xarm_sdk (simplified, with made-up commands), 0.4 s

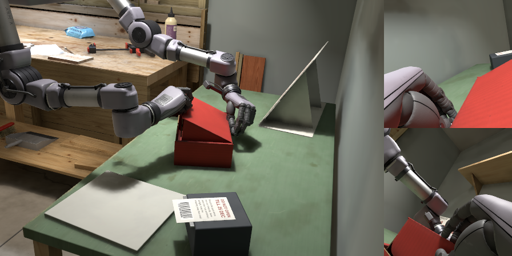R 509 -34 130, 27 78 -56, 30 48 82, 18, tips 19 35 121, 22 68 124, 5 69 122, -11 40 62, -27 38 56. L 661 27 58, 6 -58 -81, -76 50 -41, 0, tips 14 -43 123, 21 -54 125, 5 -49 125, -11 -41 61, -27 -39 55. Base. Camera 840 -1029 515, -26 88 -39, 95 31 5
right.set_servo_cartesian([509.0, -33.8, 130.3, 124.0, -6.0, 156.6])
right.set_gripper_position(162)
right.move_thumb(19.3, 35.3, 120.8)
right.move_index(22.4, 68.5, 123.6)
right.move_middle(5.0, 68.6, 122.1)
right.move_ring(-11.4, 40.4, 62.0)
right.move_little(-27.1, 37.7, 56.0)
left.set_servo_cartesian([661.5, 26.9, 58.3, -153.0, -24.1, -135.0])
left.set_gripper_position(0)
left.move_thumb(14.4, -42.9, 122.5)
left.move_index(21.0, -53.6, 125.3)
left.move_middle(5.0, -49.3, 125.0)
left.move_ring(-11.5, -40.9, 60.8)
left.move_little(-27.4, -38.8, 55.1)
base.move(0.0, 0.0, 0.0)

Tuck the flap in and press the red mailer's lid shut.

right.set_servo_cartesian([507.1, -35.8, 118.2, 123.8, -6.0, 156.6])
right.set_gripper_position(515)
right.move_thumb(12.2, 4.6, 124.2)
right.move_index(23.4, 79.4, 125.6)
right.move_middle(5.0, 78.0, 125.2)
right.move_ring(-11.4, 40.4, 66.0)
right.move_little(-27.1, 37.6, 60.0)
left.set_servo_cartesian([660.5, 26.0, 57.3, -152.9, -24.1, -134.8])
left.move_thumb(15.3, -42.9, 122.2)
left.move_index(21.1, -51.1, 125.0)
left.move_middle(5.0, -48.0, 124.4)
left.move_ring(-11.3, -40.9, 61.6)
left.move_little(-27.2, -38.9, 55.1)
base.move(0.1, 0.1, 0.0)
